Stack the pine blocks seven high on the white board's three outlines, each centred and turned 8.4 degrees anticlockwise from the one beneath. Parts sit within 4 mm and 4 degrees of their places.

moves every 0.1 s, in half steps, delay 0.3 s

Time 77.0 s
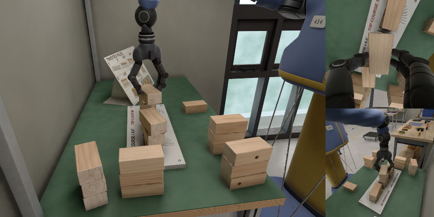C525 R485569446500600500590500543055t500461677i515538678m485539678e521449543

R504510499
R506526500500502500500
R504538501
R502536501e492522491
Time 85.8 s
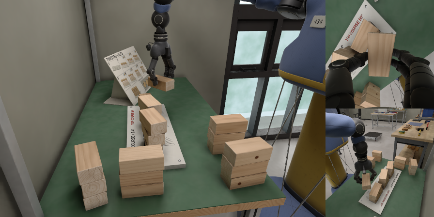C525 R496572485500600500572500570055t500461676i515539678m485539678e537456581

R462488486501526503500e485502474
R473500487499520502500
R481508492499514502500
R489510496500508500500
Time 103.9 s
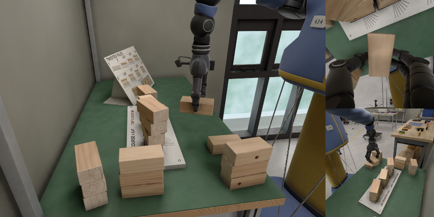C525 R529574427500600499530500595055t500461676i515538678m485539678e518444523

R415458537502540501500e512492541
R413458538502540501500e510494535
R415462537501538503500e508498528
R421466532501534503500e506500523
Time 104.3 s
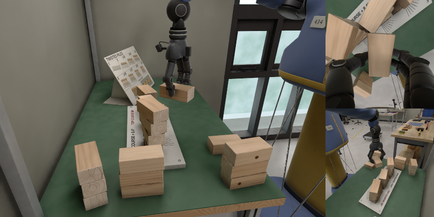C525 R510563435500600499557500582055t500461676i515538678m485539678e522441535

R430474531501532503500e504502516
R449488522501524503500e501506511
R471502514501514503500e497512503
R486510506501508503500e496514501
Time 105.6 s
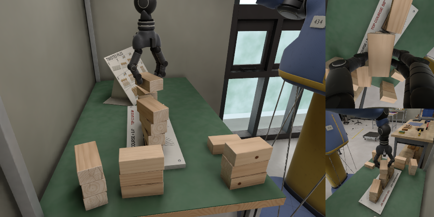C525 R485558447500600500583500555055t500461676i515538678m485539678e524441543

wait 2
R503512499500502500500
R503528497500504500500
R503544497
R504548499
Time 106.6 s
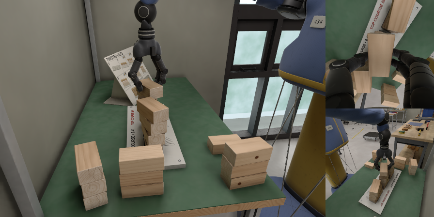C525 R485567446500600500584500554055t500461676i515538678m485539678e522446542

hold
hold
Rt500511498i500491499m500492499
Rt500504500i500497500m500497500
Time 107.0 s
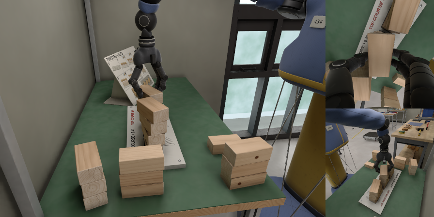C525 R485573446500600500584500554055t500461676i515538678m485539678e520450542

R503496499t500499500i500501500m500501500
Rt500498500i500502500m500502500
Rt500497500i500503500m500503500
Rt500496500i500504500m500504500
Rt500488500i500511500m500511500
Rt500488500i500512500m500511500
R503494499
R505478497e503488497
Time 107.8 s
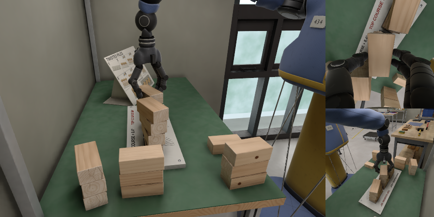C525 R485573446500600500584500554064t500456677i515543678m485543678e521450542

R508460496501498503500
R518446491501494503500t500499500
R529442486500488500500
R551450478501478498500
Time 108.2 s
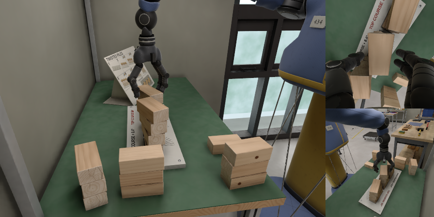C525 R486570446500600500584500554085t500446677i515553678m485553678e521448542

R567466473501470498500
R580490466500466500500e501484482
R583508463500464500500
R585526463501464498500
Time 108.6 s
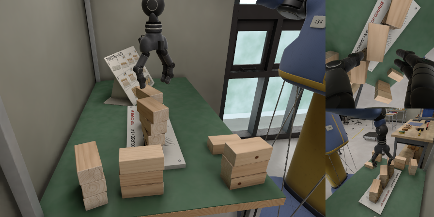C525 R493560443499600500577500564085t500445677i515554678m485553678e523442542

R587540464501464498500
R587548464501464498500
R585548463498464499500e484520457
R585548463498464499500
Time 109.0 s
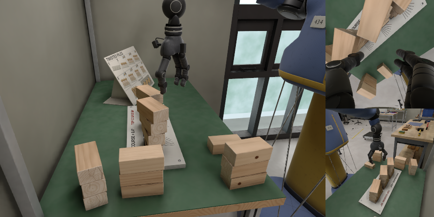C525 R508562436499600500561500580085t500445677i515554678m485553678e523439537

R588546465498462499500
R587548464501462498500
R584546465501464498500
R587548464500464500500e485528435
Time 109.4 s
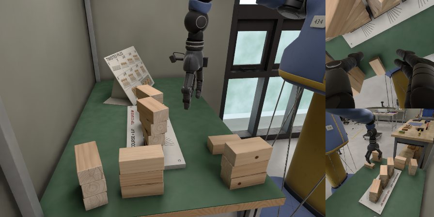C525 R528574428499600500534500594086t500445677i515554678m485553678e519443526

R584548465498464499500e490526432
R575546467498468499500e490530436
R563542473498474499500
R548538481500482500500
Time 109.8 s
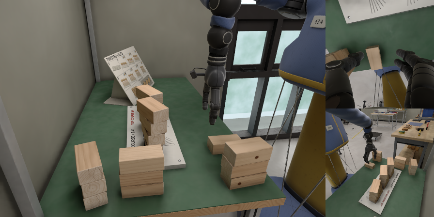C525 R546585420499600500507500600086t500445677i515554678m485553678e516448512

R531534489501488498500
R517526493498492499500
R512518495498496499500
R507508498
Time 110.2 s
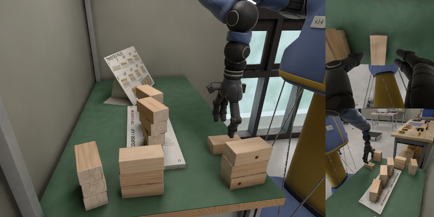C525 R557593415499600500491500600086t500445677i515554678m485553678e514454498

hold
hold
hold
hold
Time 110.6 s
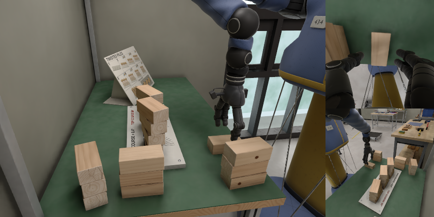C525 R559598414500600499487501599086t500445677i515554678m485553678e513458495

hold
R502500501
hold
R502498501
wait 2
R501510496502500501500t500504500i500496500m500496500
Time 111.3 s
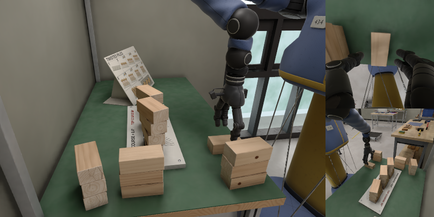C525 R559598414500600499487501599086t500445677i515554678m485553678e513459496

R501524496t500505500i500495500m500495500
R503536497m500495500
R503538499t500505500i500495500m500495500
R503534499t500505500i500495500m500495500
R503530499t500505500i500495500m500495500e495522496
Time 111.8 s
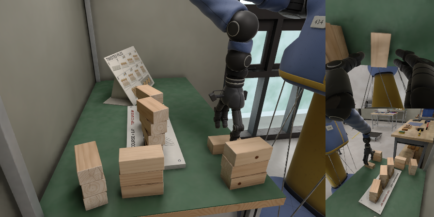C525 R559600414500600500487500599080t500448677i515551678m485550678e513461494

R503522499t500505500i500495500m500495500
R503514499t500505500i500495500m500495500
R503508499t500505500i500495500m500495500
R503502499t500505500i500494500m500495500
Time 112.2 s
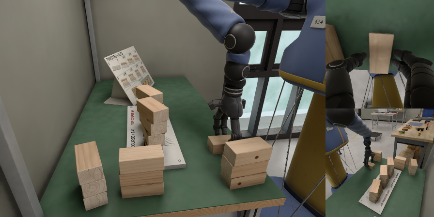C525 R559608414500600500487500599069t500454677i515545678m485545678e512467492

Rt500505500i500494500m500499500
Rt500503499i500498499m500498499
Rt500508498i500495499m500494499
Rt500513497i500490498m500490498
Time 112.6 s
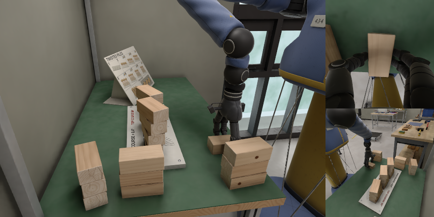C525 R559611414500600500487500599057t500460677i515539679m485539678e512468492

R502496501t500514497i500489498m500488498
R501480503t500514497i500488498m500488498
R498464508500502500500
R490450518500506500500t500515497
R482448532500512500500
R469446551500518500500
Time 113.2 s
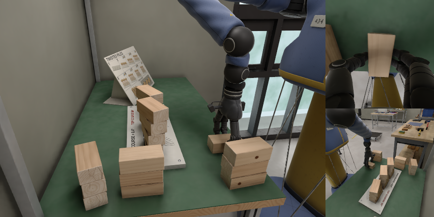C525 R559609415500600500487500599055t500461677i515538678m485538678e512468492

R459448565502524501500e509458601
R450446573502528501500e514460609
R448448572503528499500e518466612
R447448569501528498500e522470611
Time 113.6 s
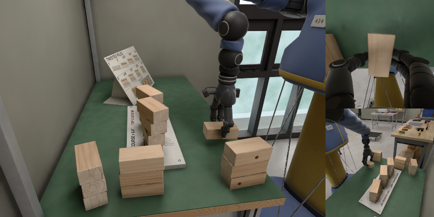C525 R554598423500600500498500600055t500461677i515538678m485538678e512460504

R443450568500528500500e527472609
R441448568502528501500
R440448565502528501500
R435446562502528501500
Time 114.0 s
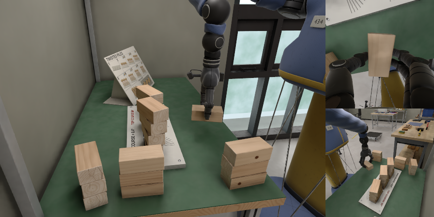C525 R542588439500600499518500598055t500461677i515538678m485538678e516452527

R434446559502528501500e535480578
R432448557502528501500e534482567
R430446552502528501500e532484564
R428450551502528501500e529490555
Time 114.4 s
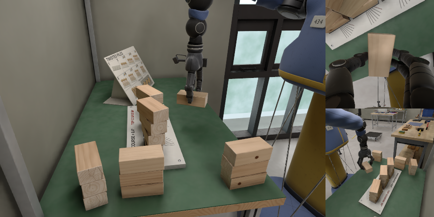C525 R531578451500600499536500593055t500461677i515538678m485538678e523447549

R426452548502530501500e525492548
R422456549502530501500e522494538
R419460544501528503500e518496531
R416462543501530503500e512498521
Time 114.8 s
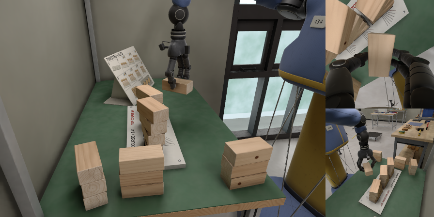C525 R515568463501600500554500584055t500461677i515538678m485538678e531443563

R415462539501530503500e509496513
R423470533502526501500
R434478525502522501500
R453492517501516503500
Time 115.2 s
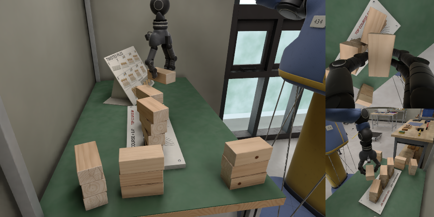C525 R498560473501600500571500570055t500461677i515538678m485538678e535442570

R472506510501510503500
R486512506
R493510502501502503500
R498504499
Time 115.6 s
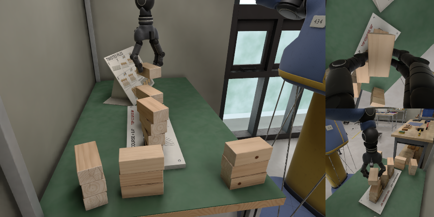C525 R482556480501600500582499557055t500461677i515538678m485538678e535442570

hold
hold
hold
hold
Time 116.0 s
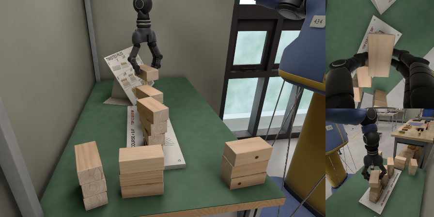C525 R480559481500600500583500555055t500461677i515538678m485538678e534443570

hold
R503494497
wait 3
R504512501500502500500
R504528501
R502542501e490522497
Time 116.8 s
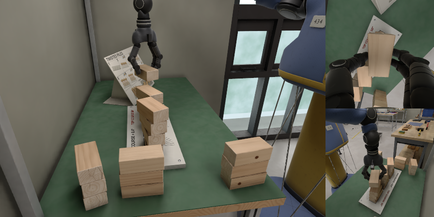C525 R480558480500600500583500555055t500461677i515538678m485538678e534443570

R503546499e489522495
R503540499
R503530497
R504520499
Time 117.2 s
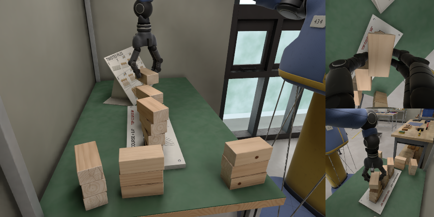C525 R481563480500600500584500554055t500461677i515538678m485538678e533446569

R504510499
R503500499
hold
hold
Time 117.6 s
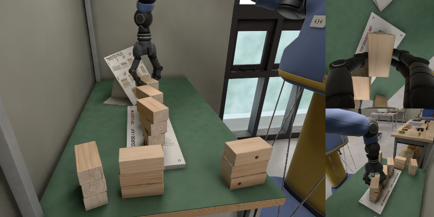C525 R481572480500600500584499554055t500461677i515538678m485538678e531449568

Rt500507499i500494499m500494499
R503496499t500499500i500499500m500499500
Rt500499500i500502500m500502500
Rt500498500i500503500m500503500
Rt500497500i500504500m500504500
Rt500492500i500507500m500507500
Rt500487500i500512500m500512500
hold
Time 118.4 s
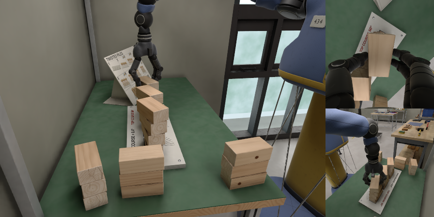C525 R481572480500600500584500554060t500459677i515541678m485541678e531450569

R503490499
R503474497
R503456490500498500500
R503442478500494500500
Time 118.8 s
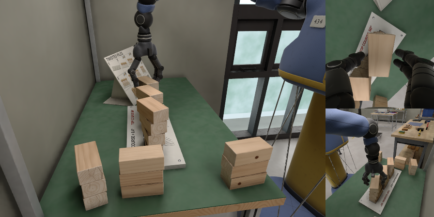C525 R481572481500600500584500554083t500446677i515552678m485552678e531450569

R504442461500488500500e497468470
R505452437500482500500
R505466416500478500500
R506482399500472500500
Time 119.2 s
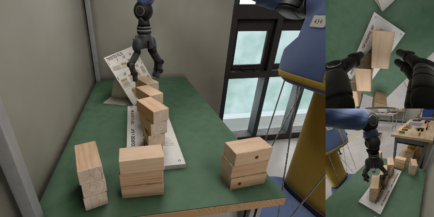C525 R481565478500600500583500556085t500446677i515553678m485553678e532446568

R504494392500470500500e468486406
R507498389500468500500
R508496387500468500500
R507496389499468502500
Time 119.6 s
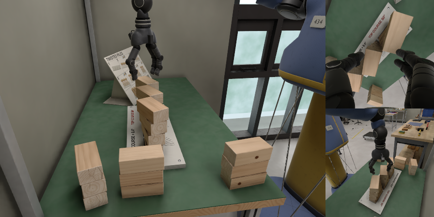C525 R481558459500600500571500571085t500445677i515553678m485553678e528440555

R505496389497468501500e481496400
R508498387498468499500
R508496387498468499500
R507496389499468502500
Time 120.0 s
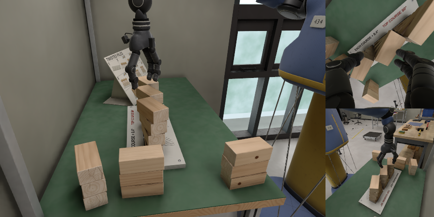C525 R482558436500600501552499585085t500445677i515553678m485553678e522438533

R507498389499468502500
R508498387497468501500e500502393
R506498387497468501500e506500393
R506498391499470502500
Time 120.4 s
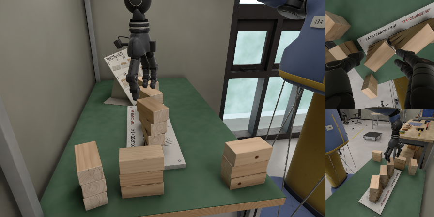C525 R483558412500600501530499595085t500445677i515553678m485553678e520436511

R507506395499470502500
R505520401497472501500
R505534409497476501500
R507546425498480499500
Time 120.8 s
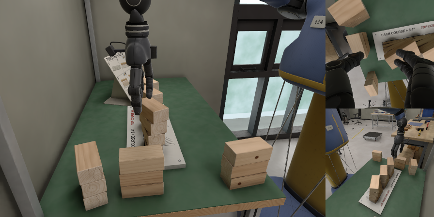C525 R484558388500600501507499600085t500445677i515553678m485553678e521436487

R506548441499482502500
R504546459499488502500
R503538476499494502500
R502530486497496501500
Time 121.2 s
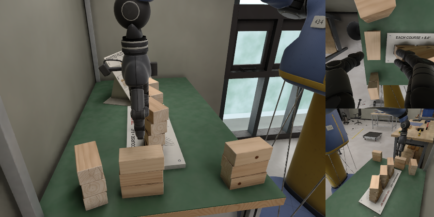C525 R484566370501600501490500599085t500445677i515553678m485553678e523441468

R502520492
hold
hold
hold
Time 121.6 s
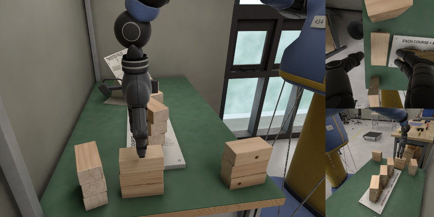C525 R484574365500600500485500599085t500445677i515553678m485553678e523447461

R504498499
R503502499t500505500i500495500m500495500
R503514499
R504526499t500505500m500495500
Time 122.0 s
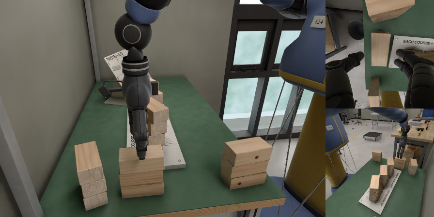C525 R484575365500600500485500599085t500445677i515553678m485553678e523448461

R504536499t500505500i500495500m500495500
R504538499t500505500i500495500m500495500
R504536499t500505500i500495500m500495500
R503528499t500505500i500495500m500495500
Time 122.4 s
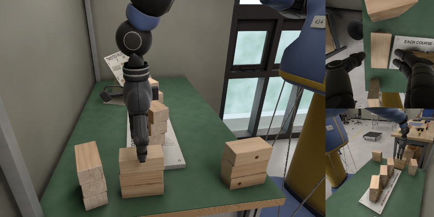C525 R485579365500600500485500599075t500451677i515549678m485548678e522450461

R503520499t500505500i500495500m500495500
R503512499t500505500i500495500m500495500
R503506499t500505500i500494500m500495500
R503502499t500505500i500494500m500501500
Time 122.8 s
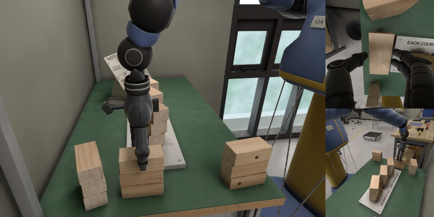C525 R485587365500600500485500599063t500457677i515543678m485542678e521455460

Rt500504499i500497499m500497500
Rt500509498i500493498m500493499
Rt500514497i500489498m500488498
Rt500514497i500489498
R502494501t500514497i500488498m500488498
R503476503502500501500
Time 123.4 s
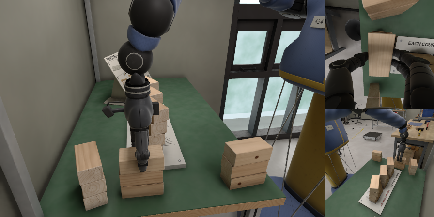C525 R485588365500600500485500599055t500461677i515539678m485540678e521457459

R504452508502504501500
R504430514500510500500e505460518
R506420529500518500500
R507412544500526500500
R508414555500534500500
